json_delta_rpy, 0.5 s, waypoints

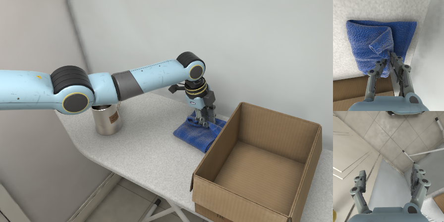R 516 -241 925, 0 0 -100, 0 100 0, 104. L 684 385 921, 22 -1 -98, 75 65 16, 7. Camera 463 -265 1568, 11 75 -65, 97 -21 -9

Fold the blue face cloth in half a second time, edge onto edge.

{"right": {"position": {"x": -0.1, "y": 0.2, "z": 0.0}}, "left": {"position": {"x": 0.3, "y": 0.0, "z": -0.4}, "grip": 0.24}}
